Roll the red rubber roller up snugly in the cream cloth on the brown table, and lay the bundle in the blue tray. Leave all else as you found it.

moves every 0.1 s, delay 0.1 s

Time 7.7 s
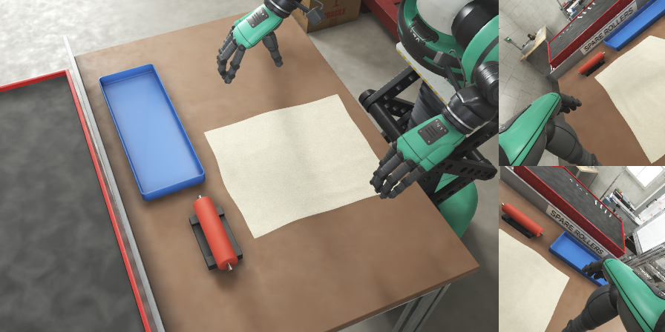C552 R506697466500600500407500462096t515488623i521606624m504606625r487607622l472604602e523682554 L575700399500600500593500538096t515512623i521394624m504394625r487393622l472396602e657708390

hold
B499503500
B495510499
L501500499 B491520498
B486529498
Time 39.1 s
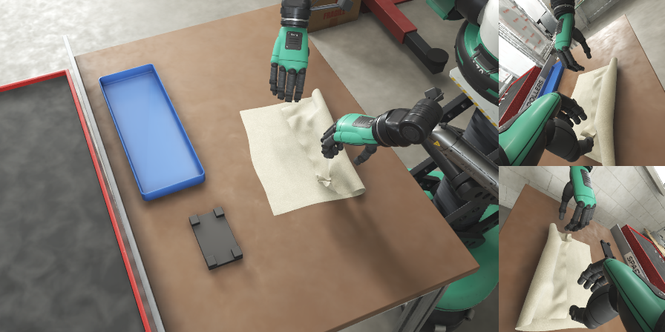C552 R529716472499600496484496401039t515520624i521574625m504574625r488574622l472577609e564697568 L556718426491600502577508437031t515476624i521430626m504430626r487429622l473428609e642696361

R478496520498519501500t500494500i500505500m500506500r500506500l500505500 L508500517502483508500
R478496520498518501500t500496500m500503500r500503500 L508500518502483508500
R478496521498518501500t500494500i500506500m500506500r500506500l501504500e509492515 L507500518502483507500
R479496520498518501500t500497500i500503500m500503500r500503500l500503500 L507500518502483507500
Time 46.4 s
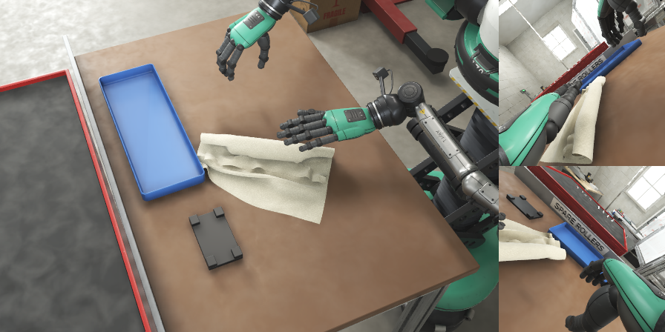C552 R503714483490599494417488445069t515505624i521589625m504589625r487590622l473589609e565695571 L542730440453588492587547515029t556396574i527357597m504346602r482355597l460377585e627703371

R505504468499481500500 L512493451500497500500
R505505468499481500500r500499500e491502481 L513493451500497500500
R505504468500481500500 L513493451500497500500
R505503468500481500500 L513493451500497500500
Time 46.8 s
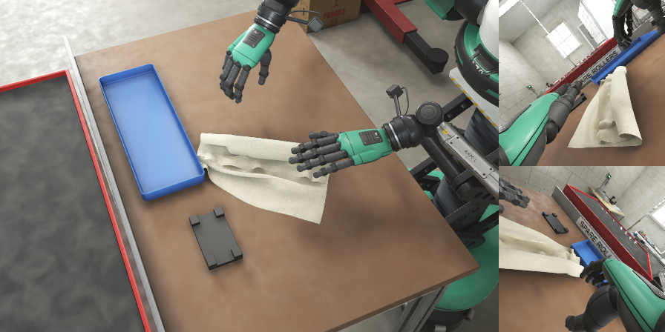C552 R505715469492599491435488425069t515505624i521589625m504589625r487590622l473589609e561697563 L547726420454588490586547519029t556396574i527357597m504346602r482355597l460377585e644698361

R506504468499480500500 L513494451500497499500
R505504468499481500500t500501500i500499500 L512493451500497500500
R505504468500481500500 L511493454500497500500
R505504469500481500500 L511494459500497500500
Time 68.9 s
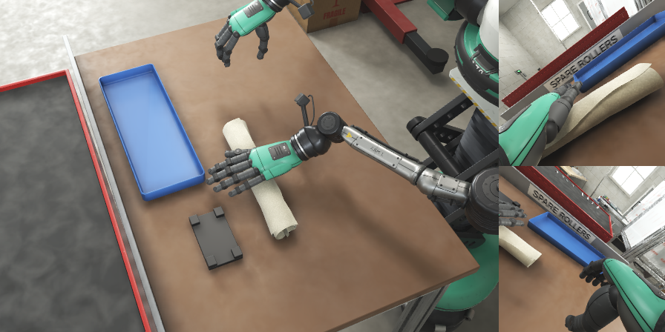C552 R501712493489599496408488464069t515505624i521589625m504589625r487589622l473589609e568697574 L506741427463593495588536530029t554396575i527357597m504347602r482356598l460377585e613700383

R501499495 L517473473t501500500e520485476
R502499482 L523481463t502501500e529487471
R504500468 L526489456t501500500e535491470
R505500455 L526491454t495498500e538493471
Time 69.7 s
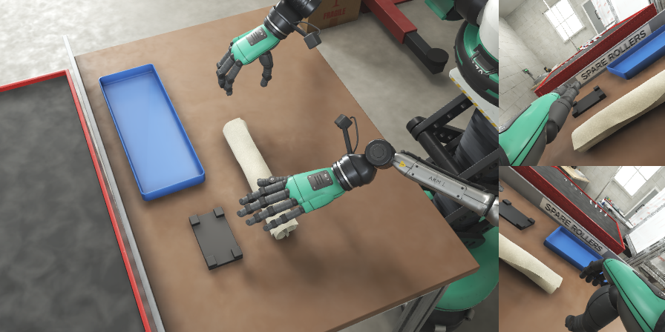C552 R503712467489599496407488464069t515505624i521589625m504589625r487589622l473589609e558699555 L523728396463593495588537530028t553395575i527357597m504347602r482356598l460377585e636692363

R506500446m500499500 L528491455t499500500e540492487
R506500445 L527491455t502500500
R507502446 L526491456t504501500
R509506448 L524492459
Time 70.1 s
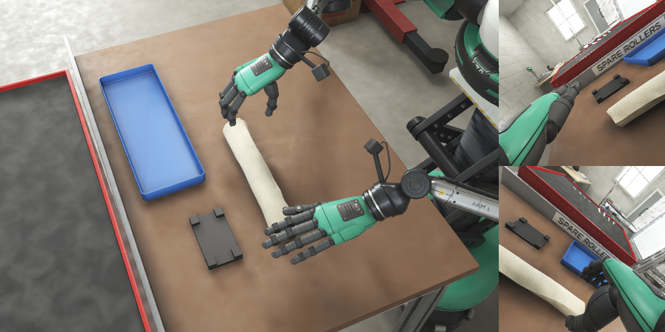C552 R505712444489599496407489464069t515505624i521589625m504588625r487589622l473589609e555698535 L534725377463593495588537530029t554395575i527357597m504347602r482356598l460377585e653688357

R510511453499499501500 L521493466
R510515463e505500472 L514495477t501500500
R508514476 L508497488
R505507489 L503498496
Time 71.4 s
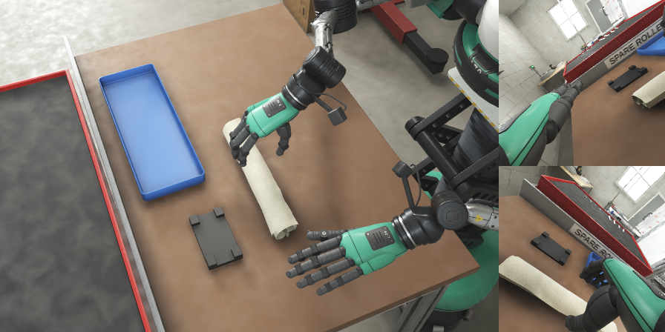C552 R510718425488599495408487463069t515505624i521589625m504588625r487589622l473589609e554698517 L543722364463593495588537530030t557397574i527357597m504347602r482356598l460377585e666686356

R514500501 L515499502t499500500 B514498498
R514500501 L515500501 B513497498
R513498502 L514499502 B513497498
R510499502500499499500 L511500502 B510498499
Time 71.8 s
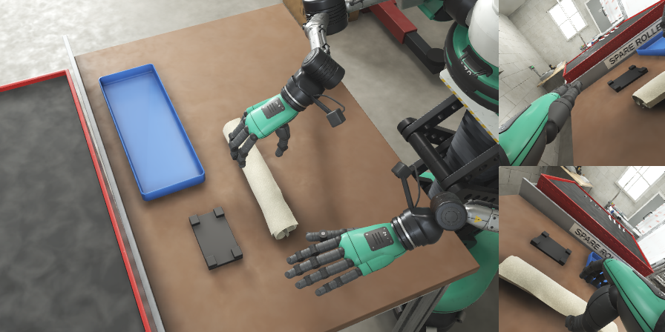C552 R510719425488599495408487464069t515505624i521589625m504588625r487589622l473589609e549700517 L542722364463593495588537529029t555396574i527357597m504347602r482356598l460377585e665686355

R507499501 L507500501 B507499499
R504500500 L504500500t500499500 B504500500
hold
L501499500
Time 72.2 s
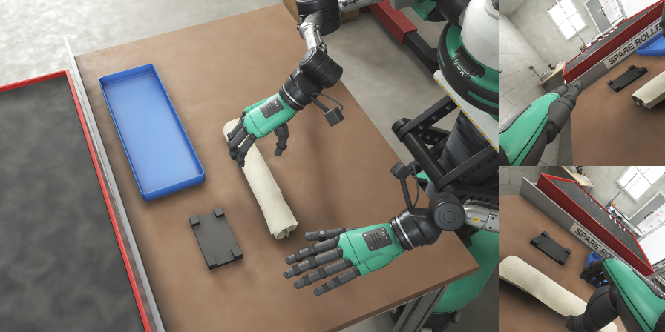C552 R509718425489599495408488463069t515505624i521589625m504588625r487589622l473589609e546700517 L542722364463593495588536529030t556397574i527357597m504347602r482356598l460377585e665685354

L501499500500499500500
hold
L500500500500500500500
hold
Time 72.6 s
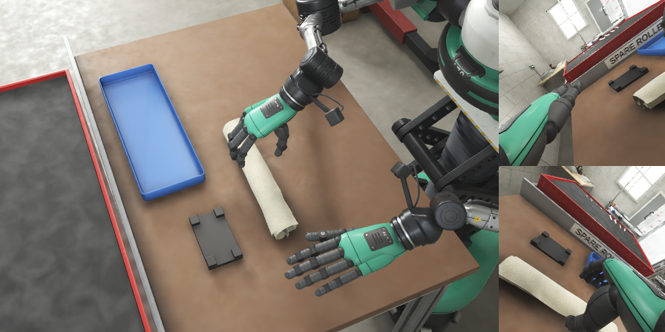C552 R509718425489599495408488463069t515505624i521589625m504588625r487589622l473589609e546700517 L542722364463593495588536530029t556396574i527357597m504347602r482356598l460377585e665685354

hold
hold
R500509500t500501500i500499500r500499500l499501500
R500519499500501500500i499500500
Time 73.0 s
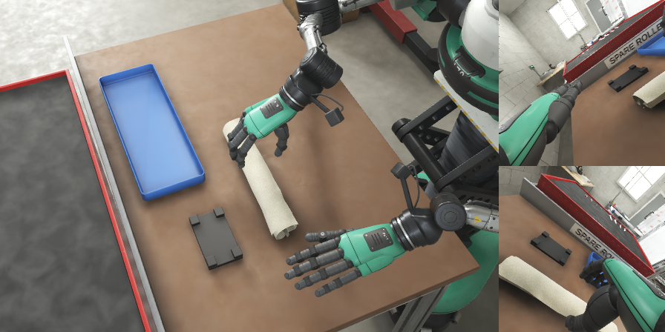C552 R509718425489599495408488463069t515505624i521589625m504588625r487589622l473589609e546700517 L542722364463593495588536530029t556396574i527357597m504347602r482356598l460377585e665685354

R500525499i500499500
R500525499t500503500i500497500m500497500r500497500l500499500
R500524499t500505500i500495500m500495500r500495500l500496500
R500521500500501500500t500503500i500499500m500499500
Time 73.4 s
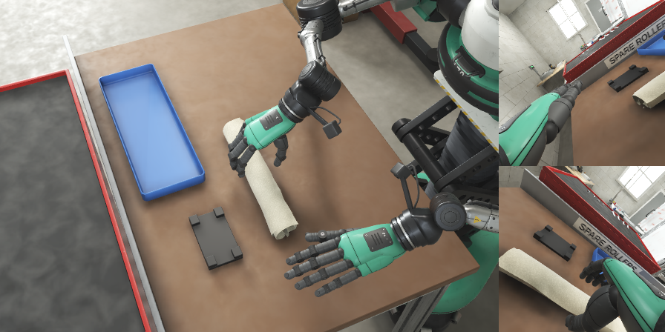C552 R509728424489599496407488464066t515506624i521588625m504588625r487588622l472589609e547705517 L542722364463593495588536530029t556396574i527357597m504347602r482356598l460377585e665685354

R500513500t500512500i500495500m500497500
Rt500503500i500498500m500499500
Rt500509500i500494500m500496500
Rt500495500i500501500m500499500
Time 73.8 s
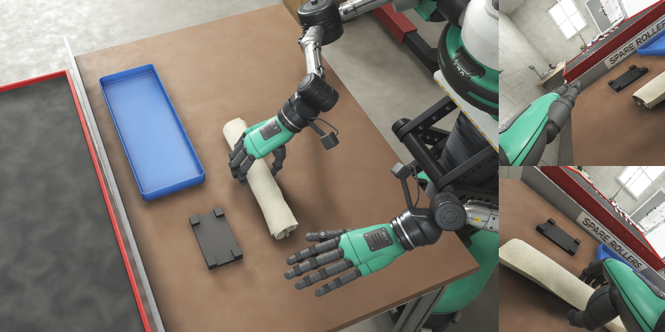C552 R509733424489599496407488465053t515515624i521583625m504584625r487584622l472586609e548707518 L542722364463593495588536530029t556396574i527357597m504347602r482356598l460377585e665685354

Rt500501500i500498500m500498500r500497500l500497500
Rt500505500i500493500m500493500r500492500l500491500
Rt500511500i500488500m500488500r500488500l500488500
Rt500511500i500488500m500488500r500488500l500488500
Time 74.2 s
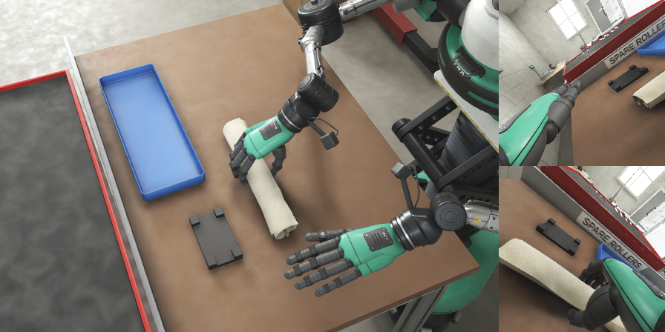C552 R509733424489599496407488465049t515516624i521579626m504580625r487581622l472582609e548707518 L542722364463593495588536530029t556396574i527357597m504347602r482356598l460377585e665685354

Rt500503500i500494500m500496500r500495500l500495500
Rt499500500i500498500m500495500r500494500l500496500
Rt499501499i500499499m500494500
hold
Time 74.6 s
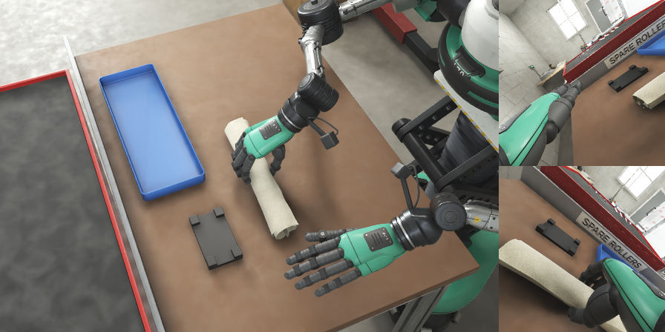C552 R509733424489599496407488465041t516517625i521573626m504573626r487572622l472571609e548707518 L542722364463593495588536530029t556396574i527357597m504347602r482356598l460377585e665685354

Rt500510498i500494499m500499499r501495499l500497500
Rt501522496i500489498m500497498
Rt501532492i499484496m500494497
Rt501534491i499483496m500493497r501495498
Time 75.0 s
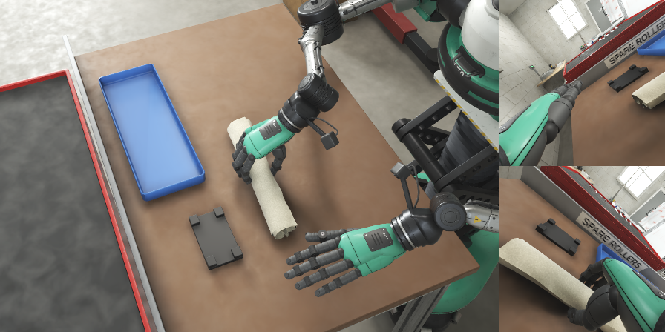C552 R509733424489599496407488465040t516516625i521572625m504571626r487569622l472568609e548707518 L542722364463593495588536530029t556396574i527357597m504347602r482356598l460377585e665685354

hold
R500498500
R500494500r500496499
R500483500m501492498
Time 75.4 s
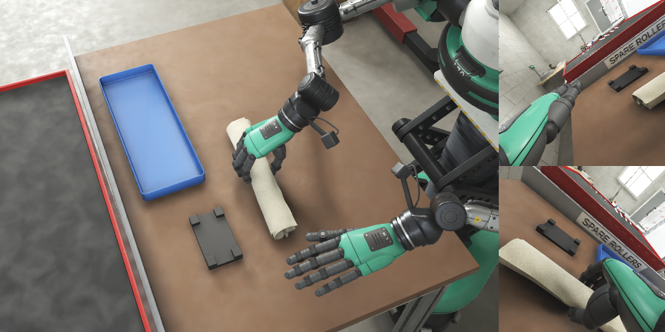C552 R509733424489599496407489465039t516517625i521572626m504571625r488570622l472567609e548707518 L542722364463593495588536530029t556396574i527357597m504347602r482356598l460377585e665685354

R499470500500500501500i500481496l500499500e496485497
R498461501i500480495m501491498e495480497
R493460504t501533491m500490497
R479469512500499500500l500499500
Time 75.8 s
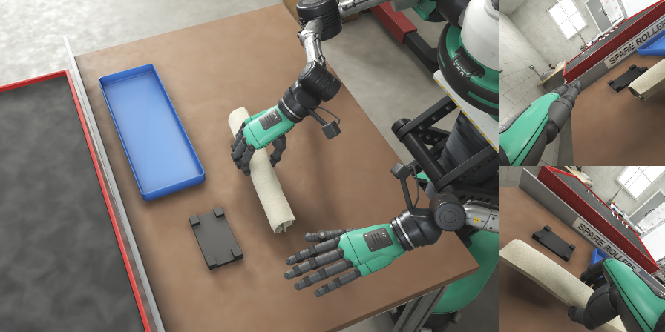C552 R509724424489599496407488465039t516518625i521573626m504572626r487571622l473567609e546702517 L542722364463593495588536530029t556396574i527357597m504347602r482356598l460377585e665685354

R464481520500498500500
R455491526500497500500
R453495526
R453498526500498501500
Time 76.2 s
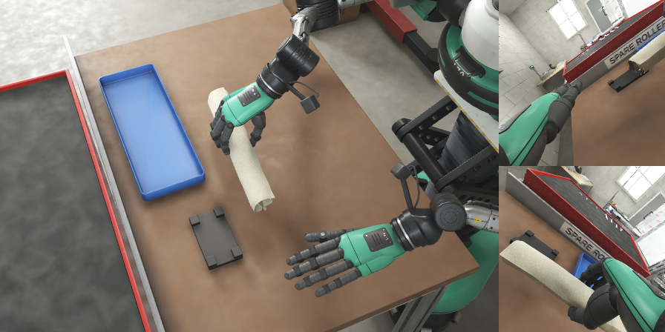C552 R496715431489599496408489462039t516518625i521573626m504572626r487570622l473566609e545698521 L542722364463593495588536530029t556396574i527357597m504347602r482356598l460377585e665685354

R454498526500497501500
R454498526499497500500e498492510
R454497526499497500500
R454497526
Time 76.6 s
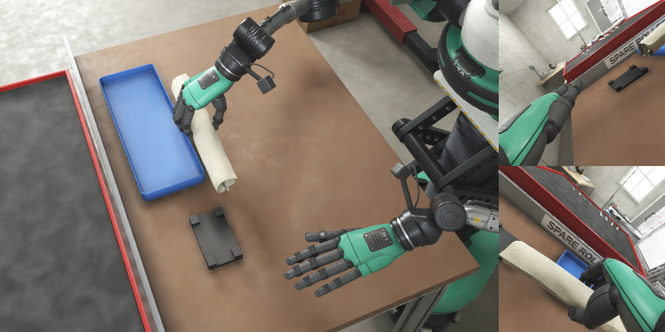C552 R477715442490599495410489459039t516518625i521573626m503572626r487570622l473566609e544696525 L542722364463593495588536530029t556396574i527357597m504347602r482356598l460377585e665685354

R454498526500498501500
R455500524500498501500
R457502522500498501500
R464507518
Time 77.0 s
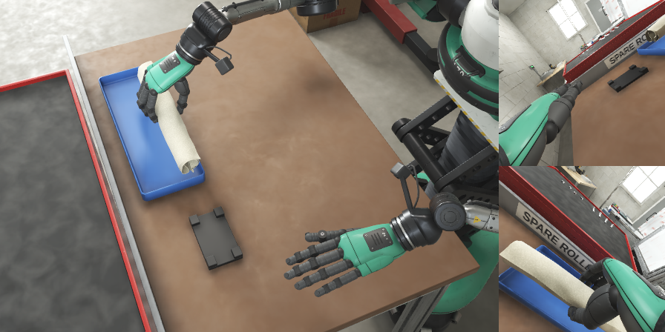C552 R458715453490599495411489456039t516518625i521573626m503572626r487570622l473566609e544692523 L542722364463593495588536530029t556396574i527357597m504347602r482356598l460377585e665685354

R473509512
R486506506
hold
hold
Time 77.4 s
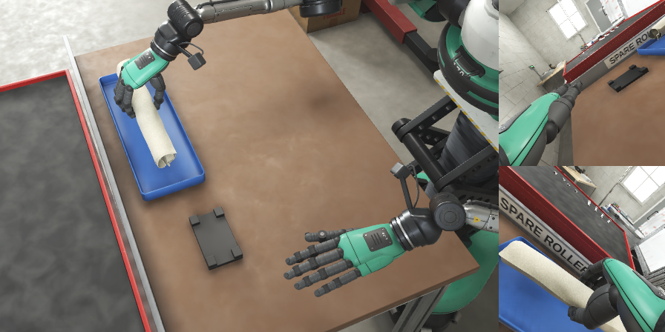C552 R446719459490599494411489455039t516518625i521573626m503572626r487570622l473566609e544687515 L542722364463593495588536530029t556396574i527357597m504347602r482356598l460377585e665685354

hold
R500498500
hold
hold
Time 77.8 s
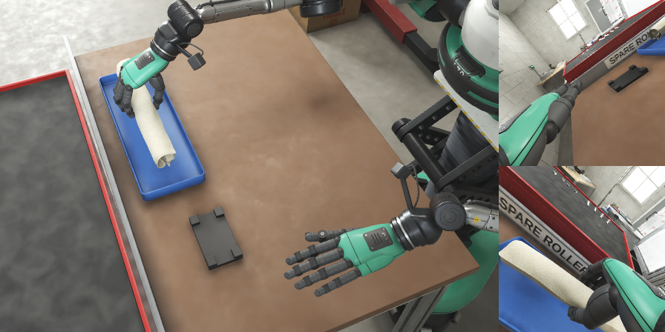C552 R446719459489599495411488455039t517518625i521573626m503572626r487570622l473566609e544687515 L542722364463593495588536530029t556396574i527357597m504347602r482356598l460377585e665685354

R501498500
hold
R501502500
R501512500
R502521501
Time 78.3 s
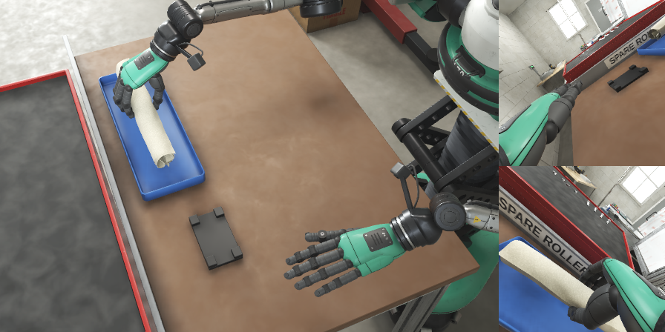C552 R446719459489599495411488455039t517518625i521573626m503572626r487570622l473566609e545687515 L542722364463593495588536530029t556396574i527357597m504347602r482356598l460377585e665685354

R502525502500499500500
R503522501
R503518501
R504513501t501531491i500481495m501491497r500496499l500501500
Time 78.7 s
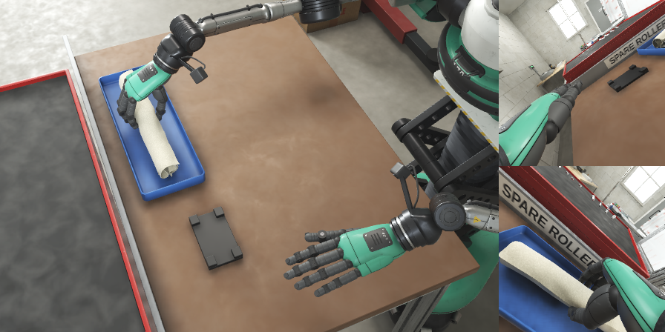C552 R446729459489599495412488454039t517518625i521573626m503572626r487570622l473566609e545693517 L542722364463593495588536530029t556396574i527357597m504347602r482356598l460377585e665685354

Rt500518496i500491498m501498499r500502500l499507501
R502503501t499500499i500505499m500508499r500510500l499516501
Rt498491500i500511500m500512500r501512500l499519500
Rt498488500i500510499m500511499r500512499l501513499
